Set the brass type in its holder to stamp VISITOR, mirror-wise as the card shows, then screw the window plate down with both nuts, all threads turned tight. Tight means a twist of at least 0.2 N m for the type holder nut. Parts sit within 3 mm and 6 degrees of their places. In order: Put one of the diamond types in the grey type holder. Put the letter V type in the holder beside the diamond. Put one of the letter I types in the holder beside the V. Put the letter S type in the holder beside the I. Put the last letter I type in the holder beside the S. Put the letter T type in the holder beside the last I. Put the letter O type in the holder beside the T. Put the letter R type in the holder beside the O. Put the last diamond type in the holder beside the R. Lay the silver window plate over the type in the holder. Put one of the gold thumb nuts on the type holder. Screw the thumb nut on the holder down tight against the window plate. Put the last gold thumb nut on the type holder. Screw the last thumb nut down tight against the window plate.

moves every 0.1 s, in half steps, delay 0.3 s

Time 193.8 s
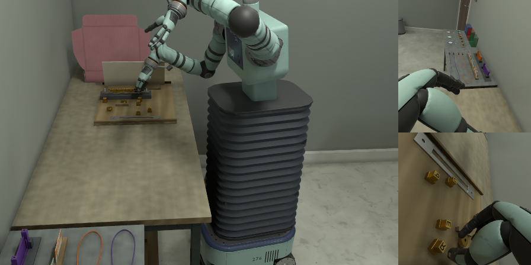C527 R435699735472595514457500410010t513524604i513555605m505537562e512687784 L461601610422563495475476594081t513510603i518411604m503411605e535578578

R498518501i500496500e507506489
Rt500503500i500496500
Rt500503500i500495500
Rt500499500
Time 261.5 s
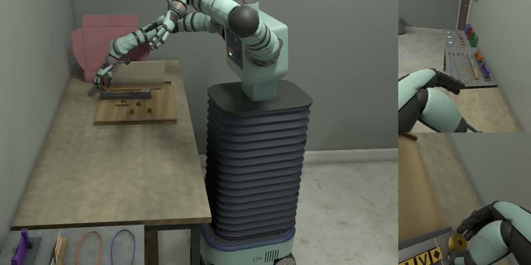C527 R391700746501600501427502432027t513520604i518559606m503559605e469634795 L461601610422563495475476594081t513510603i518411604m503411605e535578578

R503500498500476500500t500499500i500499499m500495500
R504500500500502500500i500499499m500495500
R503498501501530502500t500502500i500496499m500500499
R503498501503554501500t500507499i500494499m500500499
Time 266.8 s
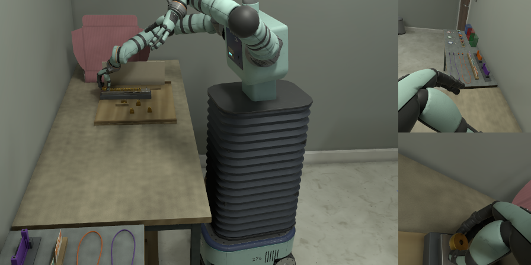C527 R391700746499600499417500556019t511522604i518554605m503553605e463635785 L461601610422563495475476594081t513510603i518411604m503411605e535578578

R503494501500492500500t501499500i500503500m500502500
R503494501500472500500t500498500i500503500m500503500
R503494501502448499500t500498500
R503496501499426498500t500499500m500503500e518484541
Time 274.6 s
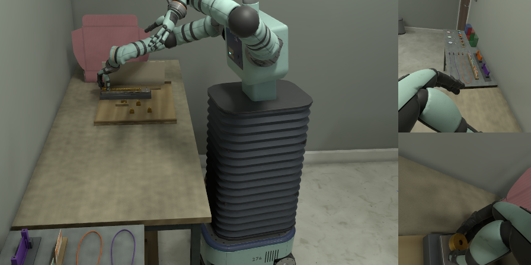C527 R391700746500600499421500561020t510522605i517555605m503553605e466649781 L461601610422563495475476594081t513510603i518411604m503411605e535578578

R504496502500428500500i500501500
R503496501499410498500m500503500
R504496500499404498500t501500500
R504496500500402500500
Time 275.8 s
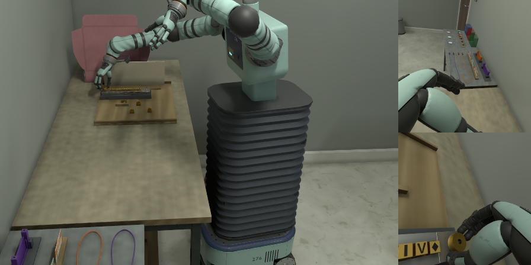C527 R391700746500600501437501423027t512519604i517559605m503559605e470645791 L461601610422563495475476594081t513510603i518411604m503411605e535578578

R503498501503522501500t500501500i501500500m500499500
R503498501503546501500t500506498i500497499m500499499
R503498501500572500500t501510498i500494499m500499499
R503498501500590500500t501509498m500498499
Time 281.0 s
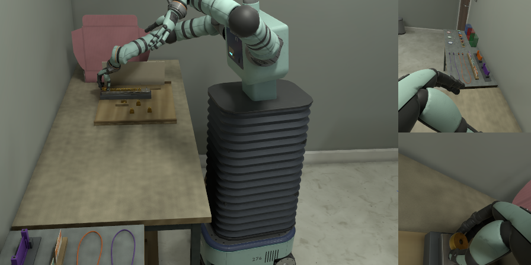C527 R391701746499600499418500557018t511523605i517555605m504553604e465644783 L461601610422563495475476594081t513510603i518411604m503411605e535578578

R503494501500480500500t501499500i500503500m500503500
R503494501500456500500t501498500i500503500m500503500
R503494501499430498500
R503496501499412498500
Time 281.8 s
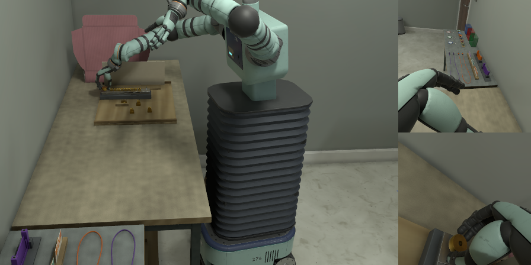C527 R391700745500600500401500516027t511519605i517559605m503558605e469642791 L461601610422563495475476594081t513510603i518411604m503411605e535578578

R501496502498404501500
R500494500498404501500t501503500i500498500m500498500
R502496499498418501500t501506500i500494500m500495500
R503500498500436500500t500506500m500495500
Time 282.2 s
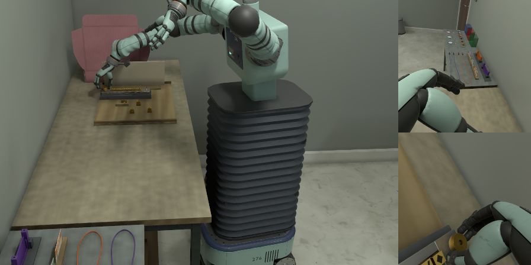C527 R391700746500600501416501446027t512519605i517560605m503559605e471639796 L461601610422563495475476594081t513510603i518411604m503411605e535578578

R503500498500462500500t500505500i500494500m500494500
R504500500t500500499i500499500m500494500
R504498500500516500500t500505499i500497499m500500499
R503500501502542499500t501510498i500494498m500499499
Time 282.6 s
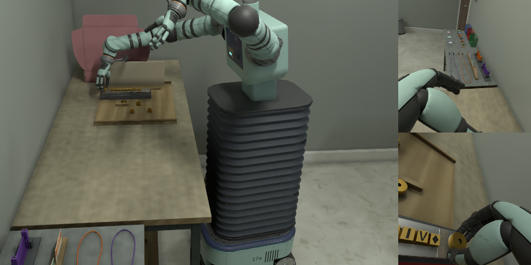C527 R391700746500600500463500407020t513523605i517557606m503555605e467644786 L461601610422563495475476594081t513510603i518411604m503411605e535578578

R503498501502568499500t501512497i500493498
R503498501501588502500m500498499
R502498499499592503500
R503498498498592501500t503509498
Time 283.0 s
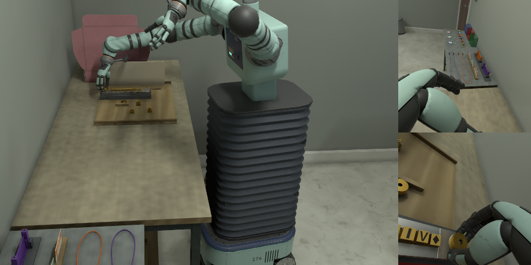C527 R391701746500600500455500411019t512523605i517555606m503553605e468644788 L461601610422563495475476594081t513510603i518411604m503411605e535578578

R501498497497594499500e491492494
R499498498498598501500
R500496500500600500500
R500496500500600500500
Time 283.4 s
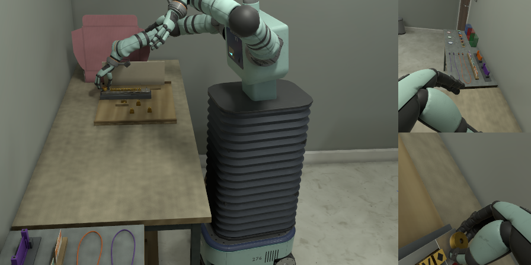C527 R391701746500600501409500459018t511524604i518555606m503554605e471638796 L461601610422563495475476594081t513510603i518411604m503411605e535578578

R499496498503586501500
R499496498503568501500
R500498500502542499500t505511498
hold
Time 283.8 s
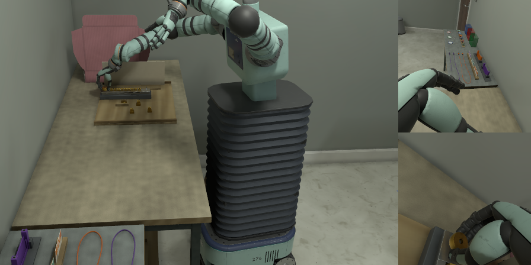C527 R391701746500600499405501532018t511523605i518555605m503553605e467641789 L461601610422563495475476594081t513510603i518411604m503411605e535578578

hold
R502496499t505510498i500495499
Rt502504499i500498499m500499500
R500494500t500499500i500500499m500501500
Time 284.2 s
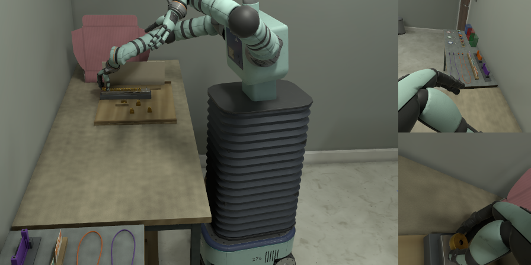C527 R391701746500600500421500561018t511523605i518554605m503553605e464643782 L461601610422563495475476594081t513510603i518411604m503411605e535578578

R500494500500496500500t500499500i500501500
R502494499500476500500t500499500i500502500m500502500
R503494501500452500500t500498500i500503501m500503500e513486532
R504494502500426500500t500496500i500504500m500504500
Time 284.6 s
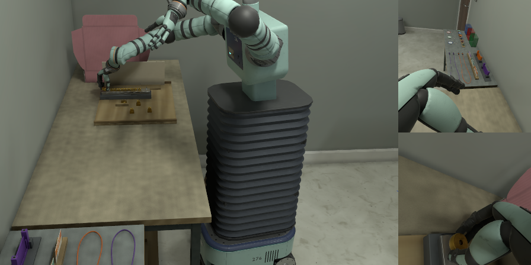C527 R391700746500600500421500561020t511522605i518555605m503553605e464643782 L461601610422563495475476594081t513510603i518411604m503411605e535578578

R506496501500408500500m500504500
R504498500499398498500t501498500
R503498501499396498500m500501500
R502496503500400500500t500498499
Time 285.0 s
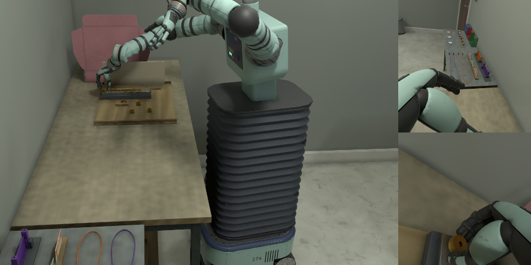C527 R391700745500600500405500530026t511519605i518558606m503557605e467640789 L461601609422563495475476594081t513510603i518411604m503411605e535578578

R502496503498406501500t501503499i500498500m500499500
R500496500497420502500t501506500i500495500m500495500
R502498499498436501500t501505500
R503500498500460500500t500501500i500495500m500495500
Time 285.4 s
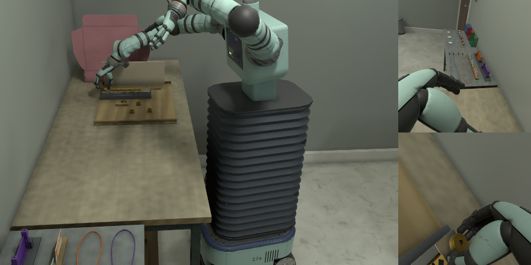C527 R391700745501600501411501455028t512519605i518560605m503559605e470637796 L461601610422563495475476594081t513510603i518411604m503411605e535578578

R503500498t500498500i500499500m500495500
R503498501500516500500m500495500
R503498501500544500500t500503499i500497499m501500499
R503498501502566499500t501508499i500494499m501499499
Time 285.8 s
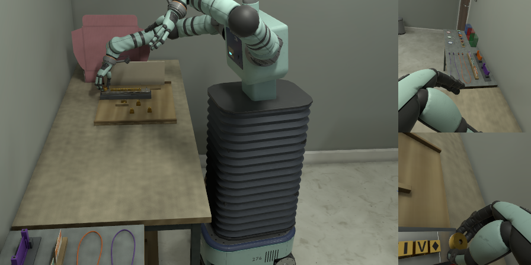C527 R391700746500600500442500419021t512522605i518556606m503554605e469641792 L461601610422563495475476594081t513510603i518411604m503411605e535578578

R504498500500582500500t501510498i499493498
R503498498500590500500m500497499e500502500
R502496499500598500500t502507498
R500496500501604502500m500496498
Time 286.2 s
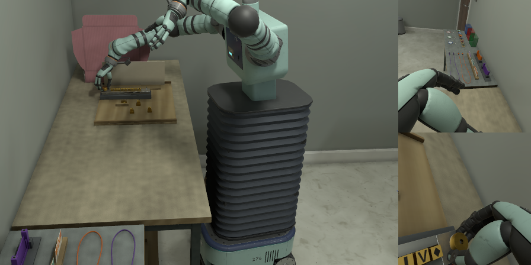C527 R391701746501600500421501439020t512522604i518555605m504554605e470637795 L461601610422563495475476594081t513510603i518411604m503411605e535578578

R500496500501604502500
R502496499501592502500
R502494499501574502500
R502494499503550501500t501504500i500498500m500499500
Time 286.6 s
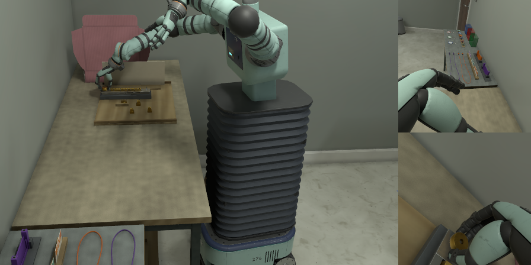C527 R391701746501600500400501498019t512523604i518555605m503553605e469639793 L461601610422563495475476594081t513510603i518411604m503411605e535578578

R502494499502522499500t500501500i500501500m500500501
R502492499t501500500m500501500
Rt501499500i500502500m500502500
R503494501500486500500t501498500i500503500m500502499
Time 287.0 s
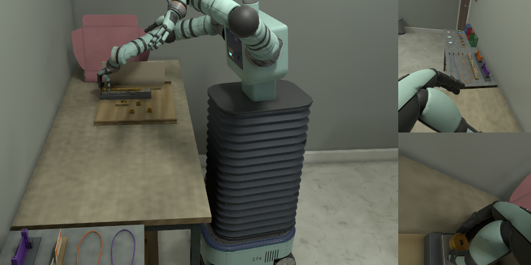C527 R391701746500600499420500560019t511521604i517554605m503553605e464643783 L461601610422563495475476594081t513510603i518411604m503411605e535578578

R503494501500464500500m500502500
R503494501500438500500m500502500
R504496500500414500500t501500500i500502500m500503500
R504498500500400500500m500503500
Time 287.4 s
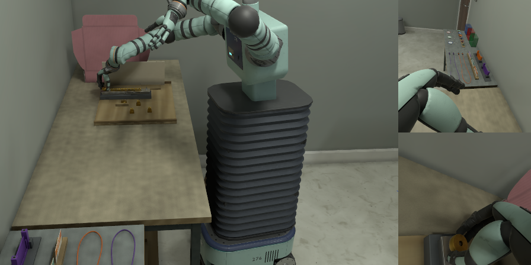C527 R391700745500600499419500558023t512519605i518556605m503555605e464643783 L461601610422563495475476594081t513510603i518411604m503411605e535578578

R503498501500396500500e517476534
R503496501498398501500
R501496502498404501500m500501500
R501496502498414501500t500505500i500496500m500496500
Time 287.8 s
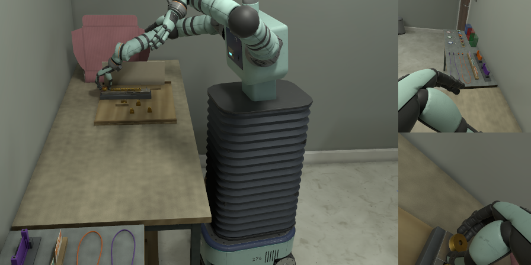C527 R391700745501600500400501502027t512519605i518559605m503558605e469640793 L461601610422563495475476594081t513510603i518411604m503411605e535578578

R500496500498426501500i500495500
R502498499498446501500t500505500i500495500m500496500
R503500498498474501500t499500500m500496500
R504500500500502500500i500501500m500496501
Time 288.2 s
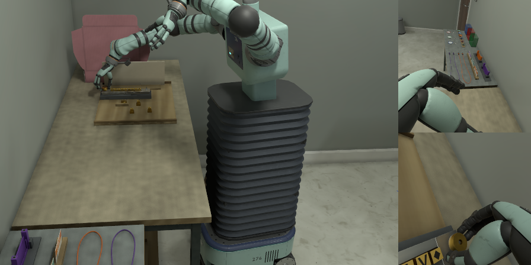C527 R391700746500600501419501441027t513519605i518559605m503559605e470638795 L461601610422563495475476594081t513510603i518411604m503411605e535578578

R503498501502530499500m500495500
R503498501502554499500t501505499i500497499m500500499
R503498501500574500500t502510498i500493499m500499498
R504498500500586500500t502511497i500493498m500498498e501492506
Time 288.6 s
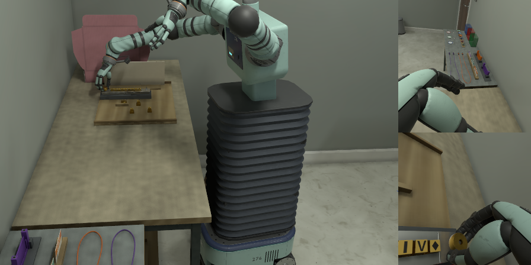C527 R391701745500600499440499420021t512521605i518555606m503553605e469641792 L461601610422563495475476594081t513510603i518411604m503411605e535578578

R503496498500594500500
R499496498500600500500t501508498m500496498
R500496500501604502500
R500496500501602502500m501496499
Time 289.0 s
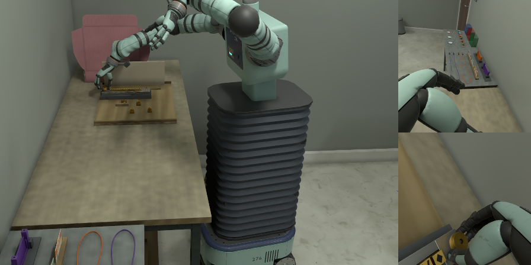C527 R391701746501600500412501453020t512522605i518555606m503554605e470637796 L461601610422563495475476594081t513510603i518411604m503411605e535578578

R500496500501584502500
R500496500501564502500
R503496501502536499500
hold
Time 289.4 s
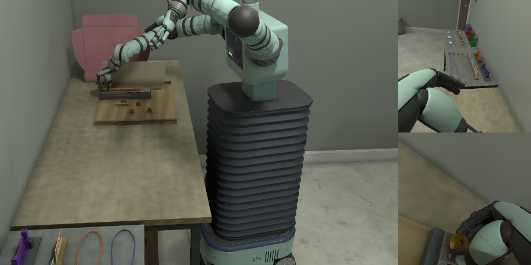C527 R391701746500600499406501535019t512522604i518554605m503554605e467641788 L461601610422563495475476594081t513510603i518411604m503411605e535578578

Rt503508499i499497500m500497499
Rt503507499i499498500m500498499
hold
Ri500497499
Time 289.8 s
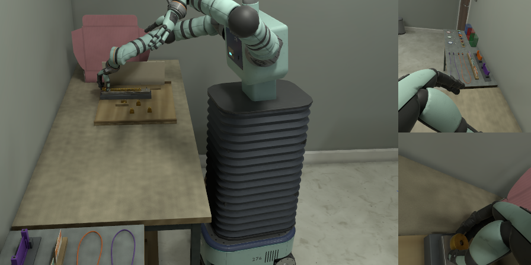C527 R391701746500600500421500561019t511522604i518554605m504554605e464643782 L461601610422563495475476594081t513510603i518411604m503411605e535578578

Rt501503499i500498499m500499499
R502494499t499500500i500499500m500499500
Rt500499500i500501500m500501500
R503494501t500498500i500502500m500502500
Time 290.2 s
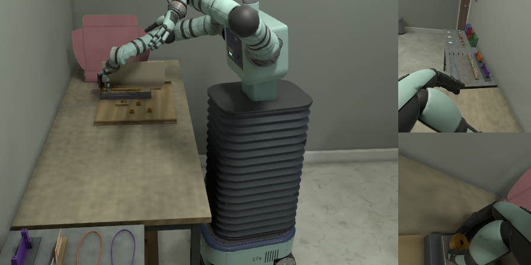C527 R391701746500600500421500561020t513522605i518554605m504554605e464643782 L461601610422563495475476594081t513510603i518411604m503411605e535578578

R503494501500486500500t500498500i500503500m500503500
R503494501500462500500t500497500i500503500m500503500
R503496501498434501500t500499500i500503500m500503500
R503498501498408501500
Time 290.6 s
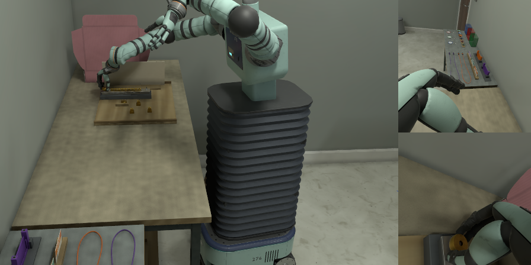C527 R391700746500600500420500560023t512520605i518556605m504556605e464643782 L461601610422563495475476594081t513510603i518411604m503411605e535578578

R504498502500394500500
R506496501500394500500t500501500
R503496501498404501500
R500498500498422501500t500499500
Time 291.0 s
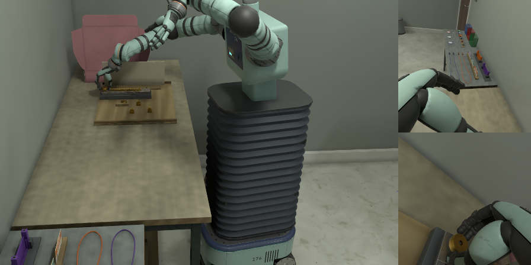C527 R391700745500600500402500518028t512518605i518559605m504559605e468641791 L461601610422563496475476594081t513510603i518411604m503411605e535578578

R500498500498444501500t500505500i500495500m500496500
R500496500498470501500
R503496501t500505500i500495500m500495500
Rt500500499i500494500m500495500
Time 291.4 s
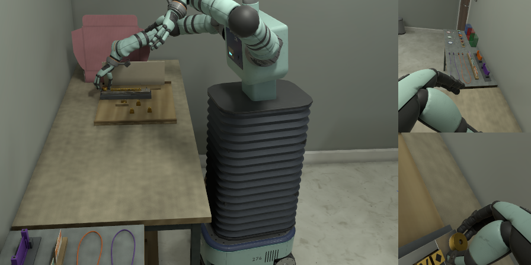C527 R391701746500600500417500445027t512520605i518559605m504559605e471638796 L461601610422563495475476594081t513510603i518411604m503411605e535578578

Ri500499499m500495500
Ri500499499m500497500
Rt501511498i499493498m500499499
Rt502521494i499486496m500497498
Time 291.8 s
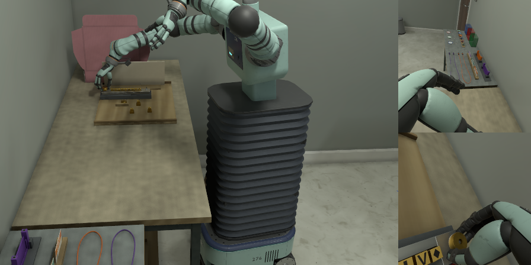C527 R391701746500600500421499438020t513522605i518555606m504553605e471639796 L461601610422563495475476594081t513510603i518411604m503411605e535578578

Rt502521494i499486496m500496498
Rm500495498
Ri499485495
Rt502520494
R502496499500506500500t502521493i500484495
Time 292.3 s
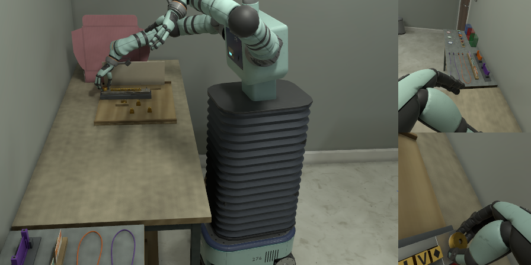C527 R391701746500600500421500438017t513524604i518555606m503552605e471639796 L461601610422563495475476594081t513510603i518411604m503411605e535578578

R502496499500518500500m501495498
R502496499500532500500t502522492i500484494
R502498499500548500500
R502498499500556500500t504524491i498483494m500494497
R503496501500560500500t506525490i498483494m500493497
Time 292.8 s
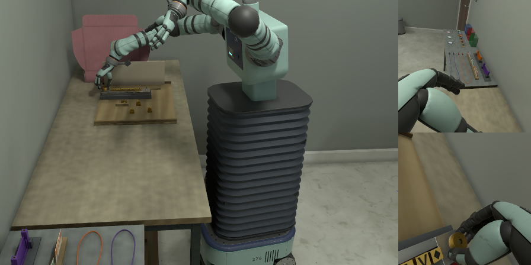C527 R391701746500600500418500443017t512524604i518554606m503552605e471638796 L461601610422563495475476594081t513510603i518411604m503411605e535578578

R502496499500560500500t507526489i498482493
R500498500500560500500
R502496499498556501500
R502496499500546500500t507526490
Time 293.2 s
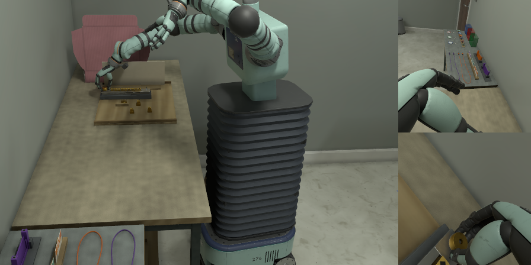C527 R391701746500600500402500480016t510524604i519554606m504552605e470637795 L461601610422563495475476594081t513510603i518411604m503411605e535578578

R500496500500532500500
R502496499500516500500
Rt508527489
hold
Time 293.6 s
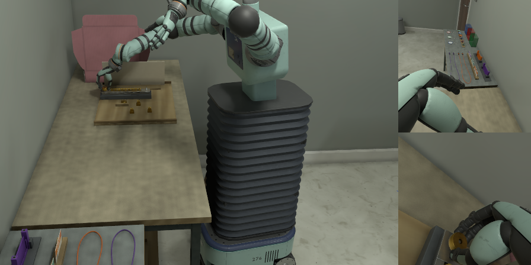C527 R391701746500600500402500521016t510524604i520553605m504552605e468640791 L461601610422563495475476594081t513510603i518411604m503411605e535578578

hold
R502496499499510498500
R502496499499522498500t509527489
R501498497500524500500
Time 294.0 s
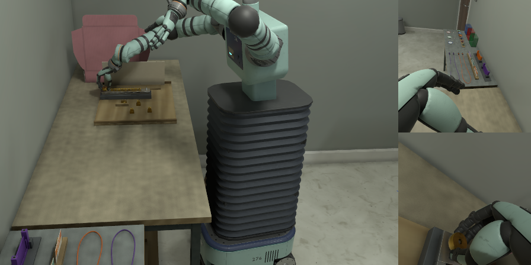C527 R391701746499600500404499528016t511524604i520553605m504551605e468641790 L461601610422563495475476594081t513510603i518411604m503411605e535578578

R501496497500522500500
R500496500499514498500
hold
R501496497500502500500
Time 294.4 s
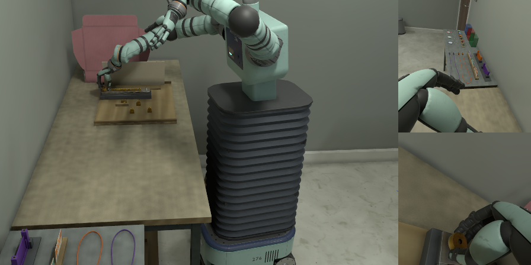C527 R391701746500600500408499539016t511524604i520553605m504551604e467642788 L461601610422563495475476594081t513510603i518411604m503411605e535578578

hold
hold
R499498498497510499500
R499498498497520499500t509528489i496482492
